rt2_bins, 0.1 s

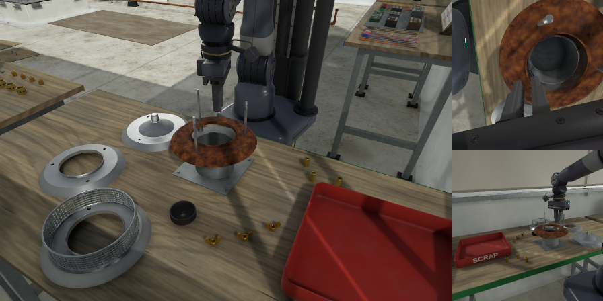R 379 94 158, -1 1 -100, 88 47 0, 14. Base. Camera 891 509 507, -64 -49 -60, -61 79 0

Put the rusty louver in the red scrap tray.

0 128 127 119 128 128 128 224 128 128 128
